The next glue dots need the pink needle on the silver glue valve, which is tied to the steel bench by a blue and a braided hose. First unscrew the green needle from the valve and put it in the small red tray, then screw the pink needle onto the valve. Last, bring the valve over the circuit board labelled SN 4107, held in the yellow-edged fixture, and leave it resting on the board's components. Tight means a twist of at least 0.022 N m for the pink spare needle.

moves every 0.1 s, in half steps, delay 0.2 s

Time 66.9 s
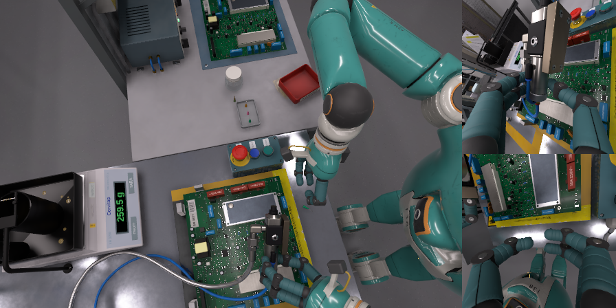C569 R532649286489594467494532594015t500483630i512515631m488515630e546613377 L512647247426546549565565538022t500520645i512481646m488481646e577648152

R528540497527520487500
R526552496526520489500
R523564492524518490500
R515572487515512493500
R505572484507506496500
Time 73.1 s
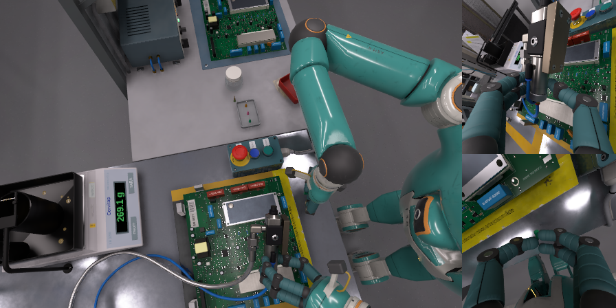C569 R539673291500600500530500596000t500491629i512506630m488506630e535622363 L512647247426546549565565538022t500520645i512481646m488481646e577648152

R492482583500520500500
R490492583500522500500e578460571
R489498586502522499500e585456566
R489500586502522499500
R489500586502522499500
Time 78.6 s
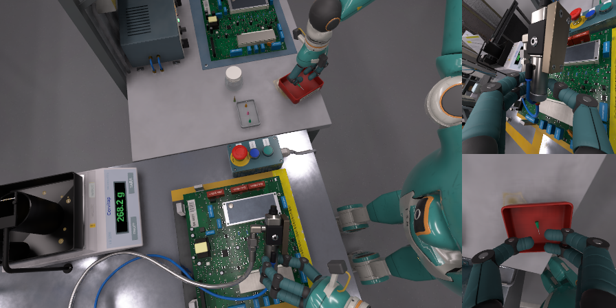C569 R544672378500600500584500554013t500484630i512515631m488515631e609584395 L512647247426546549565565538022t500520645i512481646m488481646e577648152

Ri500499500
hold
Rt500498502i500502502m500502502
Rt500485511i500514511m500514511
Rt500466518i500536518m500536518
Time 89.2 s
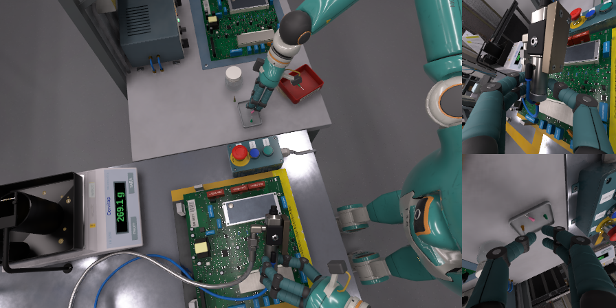C569 R505669356462589476493471405008t500487645i512512647m488513647e591593398 L512647247426546549565565538022t500520645i512481646m488481646e577648152

R500500500499500503500
R500500500
hold
hold
hold
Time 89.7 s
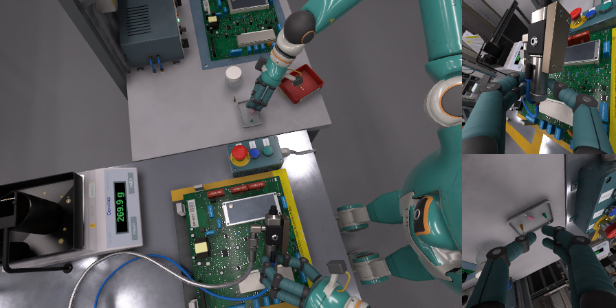C569 R505669356458587473494468405008t500487645i512512647m488513647e594592398 L512647247426546549565565538022t500520645i512481646m488481646e577648152

R501514502
R502528506499500498500
R501532504
R501530502
R500524500
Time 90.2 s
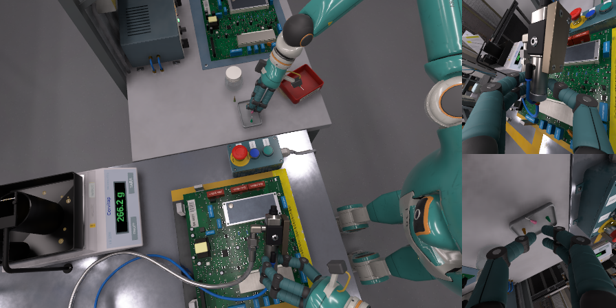C569 R505673357458587473494468405008t500487645i512512647m488513647e593593398 L512647247426546549565565538022t500520645i512481646m488481646e577648152

R502516499
R502510499498500501500
hold
hold
R500500500
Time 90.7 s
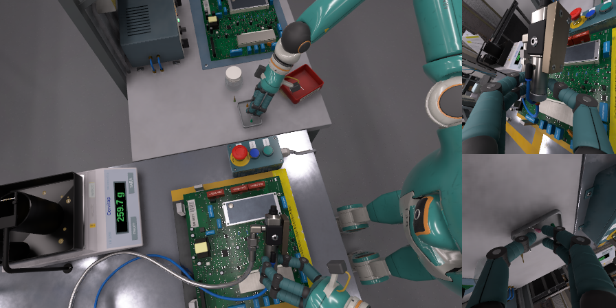C569 R505678357458587473494468406008t500487645i512512647m488513647e591594398 L512647247426546549565565538022t500520645i512481646m488481646e577648152

hold
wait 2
R498502501
R498504501
R498504501
R500504500t500499500
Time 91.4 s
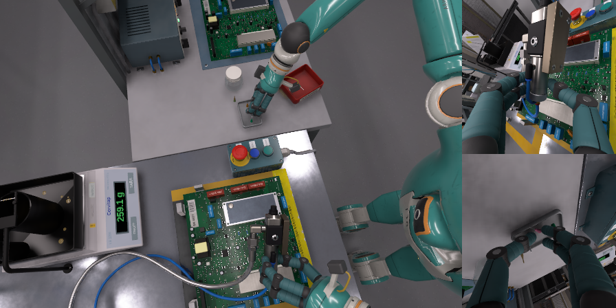C569 R505678357458587473494467406007t500487645i512512647m488513647e590594398 L512647247426546549565565538022t500520645i512481646m488481646e577648152

hold
Rt500498501
Rt500497501
hold
hold
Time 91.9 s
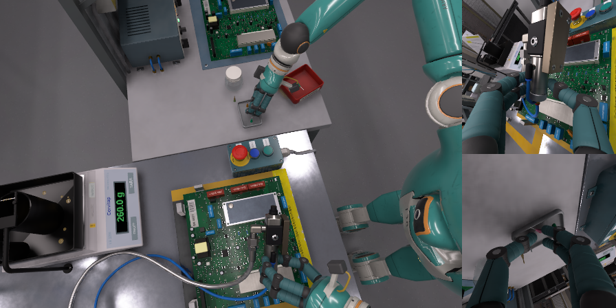C569 R505679357458587473494468406007t500488645i512512647m488513647e590594398 L512647247426546549565565538022t500520645i512481646m488481646e577648152

Rt500497502
Rt500502501i500495500m500495500
Rt500503501
R500504500t500504501i500494500m500495500
Rt500504501i500495500m500494500
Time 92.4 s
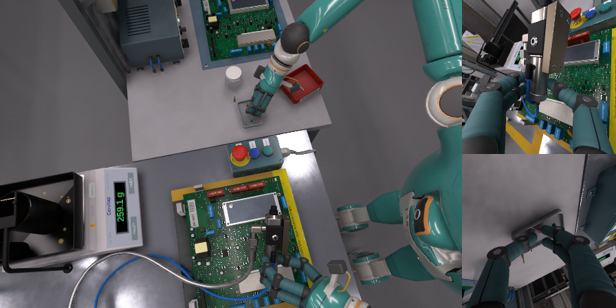C569 R505679357458587473494468406004t500489645i512510647m488511647e590594398 L512647247426546549565565538022t500520645i512481646m488481646e577648152

Rt500501499i500498499m500498499
Rt500504498i500495498m500496498
R501504497m500497498
Rt500502499i500496498m500498499
Rt500502499
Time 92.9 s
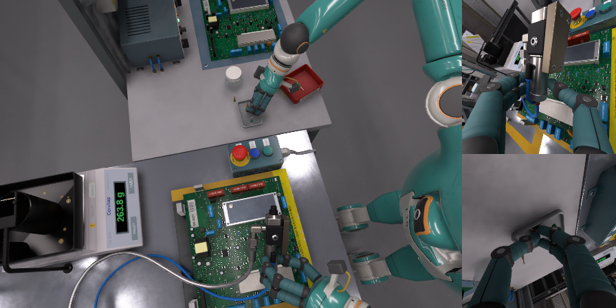C569 R504679357458587473494468406000t500493645i512506647m488505646e590595398 L512647247426546549565565538022t500520645i512481646m488481646e577648152

R501504502t500503499
Ri500496499m500498500
Rm500498499
hold
hold
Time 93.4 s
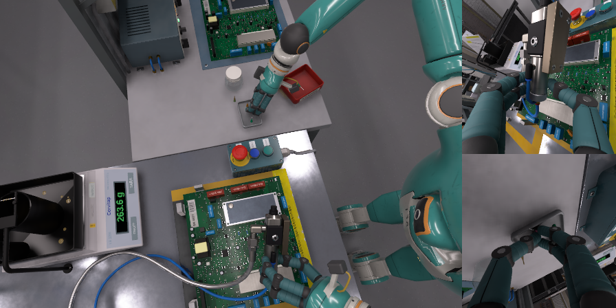C569 R504679357458587473494467406000t500495644i512506646m488505646e590595398 L512647247426546549565565538022t500520645i512481646m488481646e577648152

hold
hold
R500498500
R500494500
R500488500
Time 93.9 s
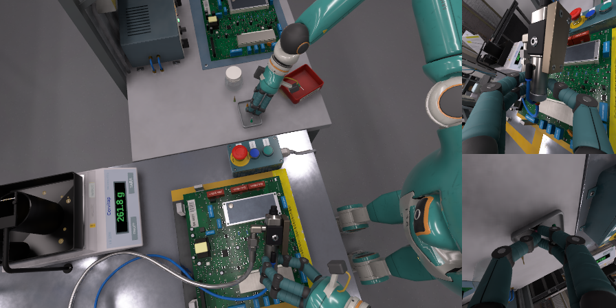C569 R505679357458587472494467406000t500495644i512506647m488504645e590595398 L512647247426546549565565538022t500520645i512481646m488481646e577648152

R500484500t500501499i500498499m500499500
R500486500t500501500i500499500
R501490502
Rt500501500
R500496500
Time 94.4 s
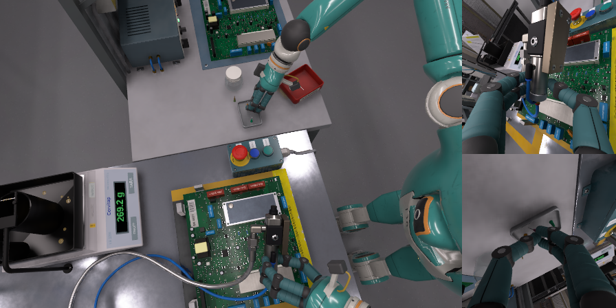C569 R505676357458587473494467406000t500495644i512503646m488505646e591594398 L512647247426546549565565538022t500520645i512481646m488481646e577648152

Rt500502499i500498499m500498499
Rm500497499
Rt500503499i500497499
Rm500497499
Rt500501500i500499500m500499500
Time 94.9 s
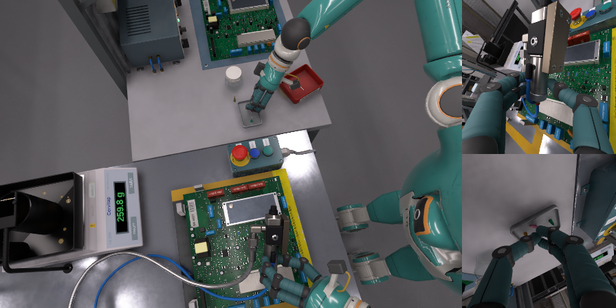C569 R504675357458587473494467406000t500495645i512503646m488505646e591594398 L512647247426546549565565538022t500520645i512481646m488481646e577648152

Rt500502499i500499499m500498500
R502496499502500499500t500501499m500499500
R500478500505500496500t500495500i500506500m500505500
R500462500509500489500t500482501i500517501m500517501
R498470501515498480500t500480501i500526501m500519500
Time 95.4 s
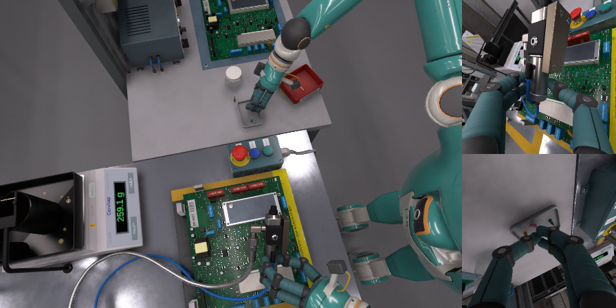C569 R505674357459587473494468405000t500495645i512504646m488504646e591593398 L512647247426546549565565538022t500520645i512481646m488481646e577648152

R498486501519498475500t500478500i500523500m500522500
R498494501522498472500t500486500m500515500
R498494501521498470500
R498494501521498470500
R498494501522498472500
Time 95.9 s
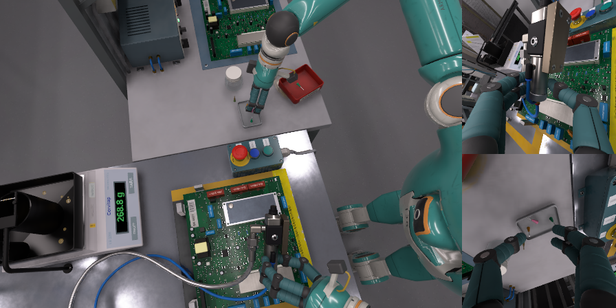C569 R505669357479597487490485402043t500469646i512530647m488529647e584597398 L512647247426546549565565538022t500520645i512481646m488481646e577648153

R498496501521498474500
R500496500518492479500
R500498500510458486500e473510488
R500500500500420494500
R502500499496404495500
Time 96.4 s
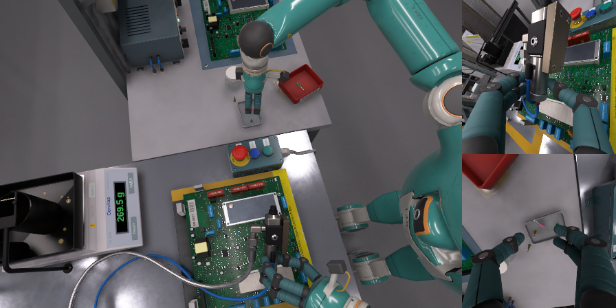C569 R505668358503600504496504400046t500467646i512532646m488531647e568607394 L512647247426546549565565538022t500520645i512481646m488481646e577648153

R502500499497400497500
R500500500497400497500
R500500500496400495500
R500500500494400496500
R502500499494400496500
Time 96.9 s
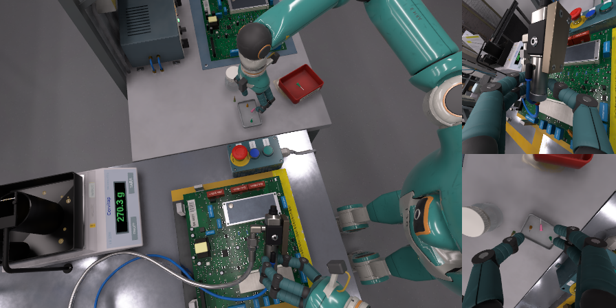C569 R505668358504600505577500436046t500467646i512532646m488531647e567607393 L512647247426546549565565538022t500520645i512481646m488481646e577648152

R502500499497400497500
R500500500497400497500
R500500500496400495500e499494498
R503502501496408495500
R505512503497442499500
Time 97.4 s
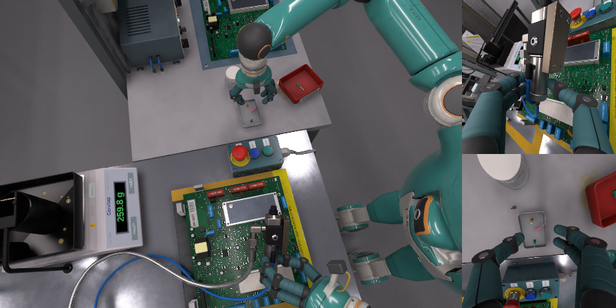C569 R505668358504600504599496516046t500467646i512532646m488531647e567608393 L512647247426546549565565538022t500520645i512481646m488481646e577648152

R509526503
R511530503498496501500
R512530504
R509526503
R507518502
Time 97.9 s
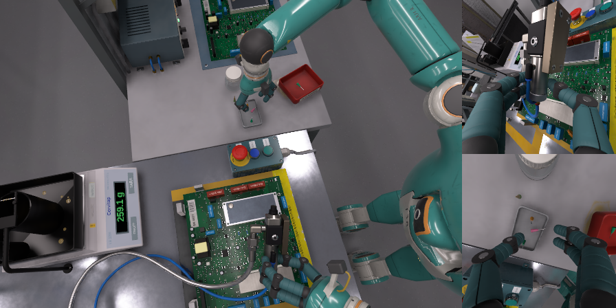C569 R507673358503600504581495558046t500467646i512532646m488531647e568607394 L512647247426546549565565538022t500520645i512481646m488481646e577648152

R504510501
hold
R500502500
hold
hold
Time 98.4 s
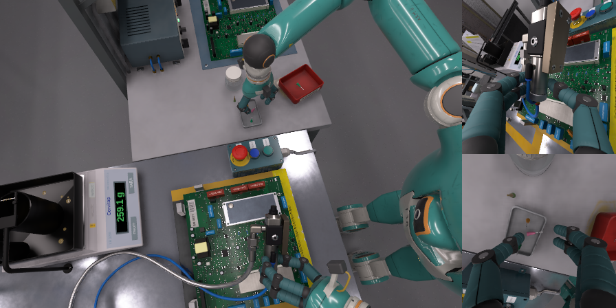C569 R508677359503600504581495558046t500467646i512532646m488531647e569608394 L512647247426546549565565538022t500520645i512481646m488481646e577648152

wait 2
R501498497500508500500t500505500i500495500m500495500
R500498494500516500500
R499498490t500505500
R499500490t500504499m500497499
R500504494t500508498i500495499m500494499
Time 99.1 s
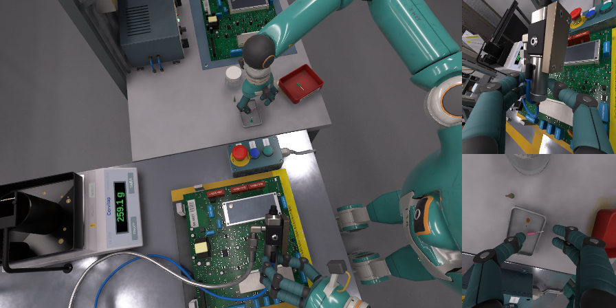C569 R508677358503600504584495554042t500470646i512530646m488529647e568608394 L512647247426546549565565538022t500520645i512481646m488481646e577648152

R499508498t500501500i500499500m500499500
R500510500t500498500m500501500
R501508502t500496501
R503506501
R505502503
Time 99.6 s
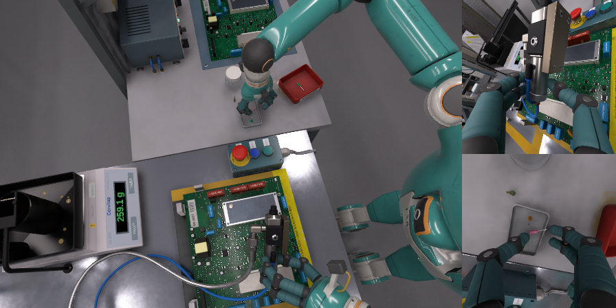C569 R508679357504600504585495552032t500475645i512525646m488524646e567609394 L512647247426546549565565538022t500520645i512481646m488481646e577648152

R506500504
R504500505
R503500503
R505500503
R505500503
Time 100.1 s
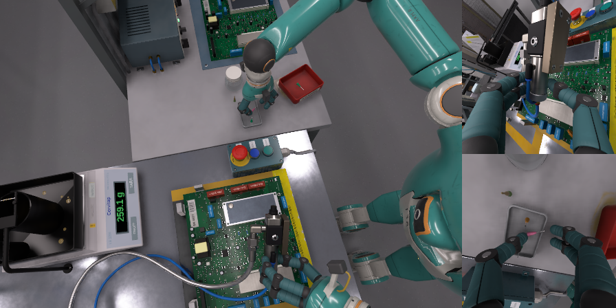C569 R508679358504600504585495552035t500473645i512526646m488526646e568609394 L512647247426546549565565538022t500520645i512481646m488481646e577648152

R503500503
hold
hold
hold
R498500501498494501500
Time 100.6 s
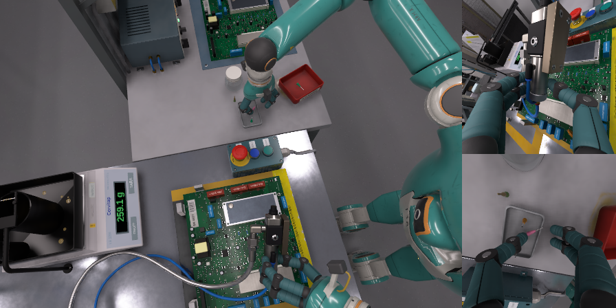C569 R509679358503600504585495552035t500473645i512526646m488526646e569608395 L512647247426546549565565538022t500520645i512481646m488481646e577648152

R496502501496486501500
R496502501497484503500
R496502499499486503500
R496500499498490501500
hold
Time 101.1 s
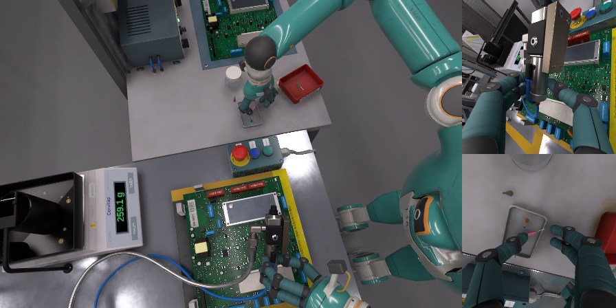C569 R509679358502600502581497559035t500474645i512526646m488526646e570608395 L512647247426546549565565538022t500520645i512481646m488481646e577648152

hold
hold
Li500519493m500525488
hold
hold
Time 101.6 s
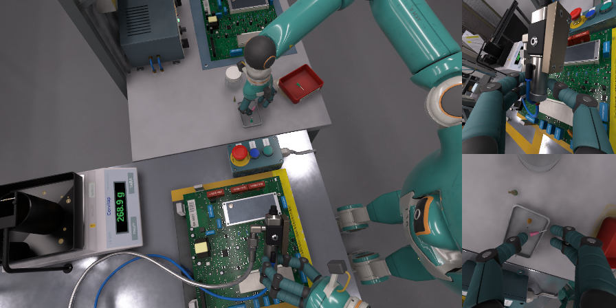C569 R508679358502600501578498562035t500473645i512526646m488526646e569608395 L512647247426546549565565538022t500520645i512481646m488481646e577648152

Rt500505500i500496500m500496500
hold
R500502500t500505500i500496500m500496500
Rt500501500i500500501m500501500
Rt500504499i500498500m500498500
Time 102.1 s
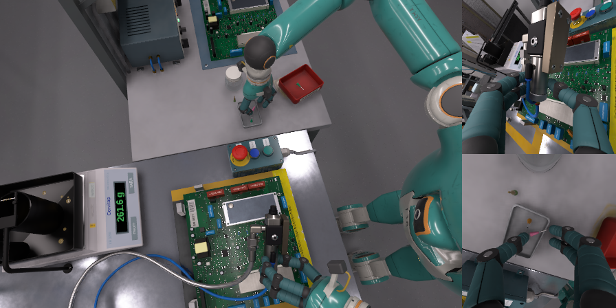C569 R508679358502600501578498562032t500475645i512524646m488524646e569608395 L512647247426546549565565538022t500520645i512481646m488481646e577648152

Rt500504499i500497499m500497500
hold
Rt500503499i500497499
Rt500501500
hold
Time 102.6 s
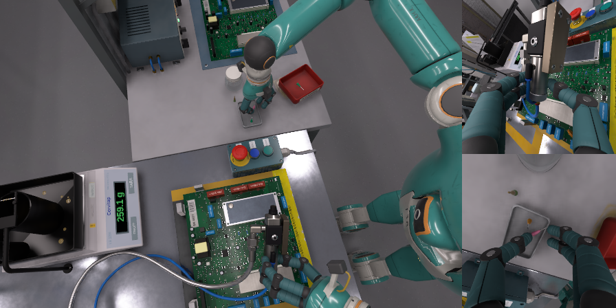C569 R508680358502600501578498562022t500481645i512521646m488520646e569608395 L512647247426546549565565538022t500520645i512481646m488481646e577648152

hold
Rm500499500
hold
hold
R500492500i500499500
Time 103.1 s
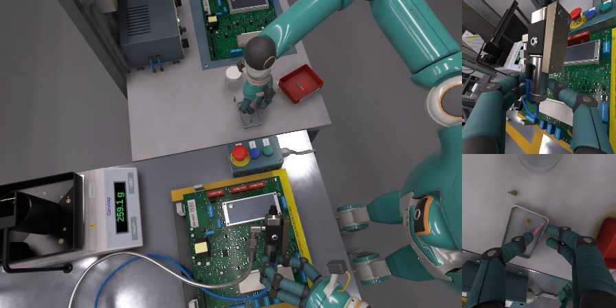C569 R508680358502600501578498562020t500482644i512519646m488519646e569608395 L512647247426546549565565538022t500520645i512481646m488481646e577648152

R500482500t500497500i500501500m500502500
R501468502t500495501i500503501m500504501
R501460502t500494501i500504501
R500464500
R500472500m500502500
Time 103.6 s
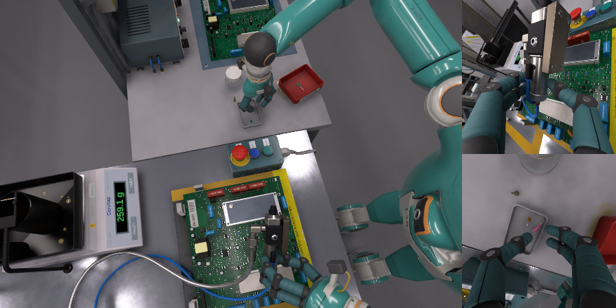C569 R508676358502600501578498562022t500480645i512520646m488520646e570607395 L512647247426546549565565538022t500520645i512481646m488481646e577648152

R500482500
R500490500
hold
hold
hold
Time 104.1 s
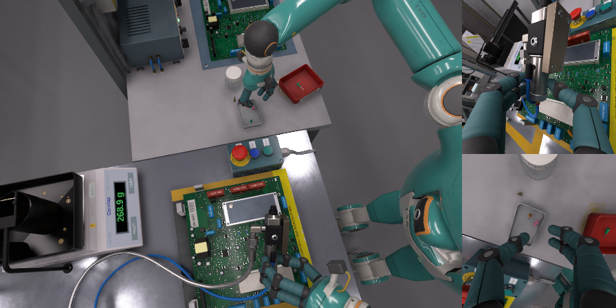C569 R508669358502600501578498562029t500476645i512522647m488523647e571606395 L512647247426546549565565538022t500520645i512481646m488481646e577648152

R502500506500490500500t500492500i500509500m500508500
R500500513501478502500t500487500i500513500m500512500
R499500517499472503500t500489500m500511500
R500502519498468501500
R500502519500466500500
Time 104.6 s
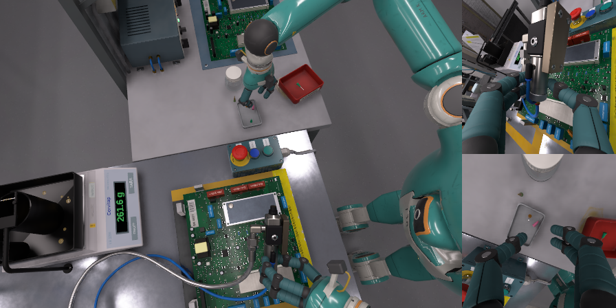C569 R508669360501600502573498568042t500470646i512529647m488529647e571605395 L512647247426546549565565538022t500520645i512481646m488481646e577648152

R498502520500466500500
R499502522498466501500
R501502521498466501500
R501502521500466500500
R500502519500466500500
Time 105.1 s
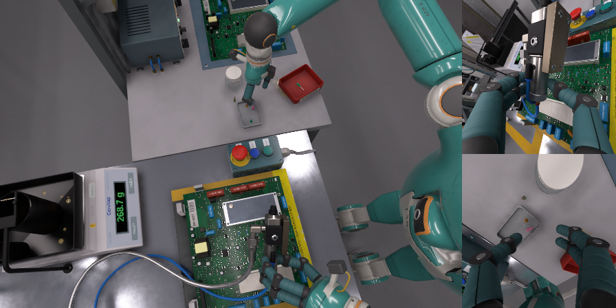C569 R507670365500600501548499588054t500464645i512535647m488535647e574604396 L512647247426546549565565538022t500520645i512481646m488481646e577648152

R500504519498466501500
R500508519498468501500
R501520515500480500500
R500532506500490500500
R500530500
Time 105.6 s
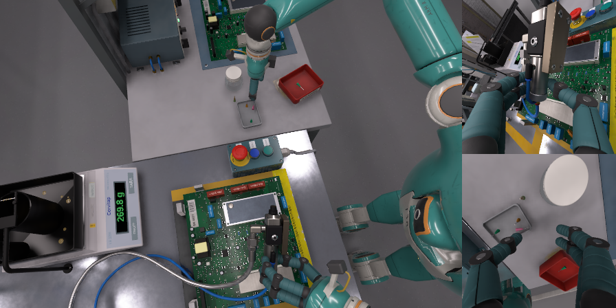C569 R507671370500600500521500598054t500464645i512535647m488535647e576603397 L512647247426546549565565538022t500520645i512481646m488481646e577648152

R502520499
R502512499
hold
R500502500
hold
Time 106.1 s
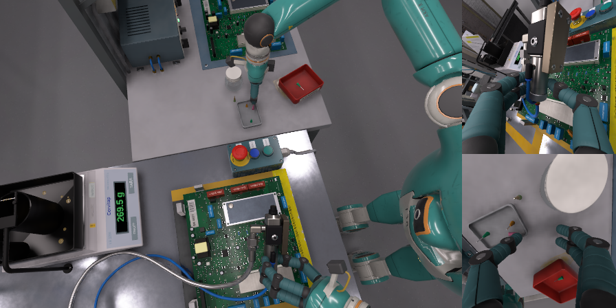C569 R507677371500600500513500599054t500464645i512535647m488535647e575604397 L512647247426546549565565538022t500520645i512481646m488481646e577648152

hold
hold
hold
R502502499
R501504497
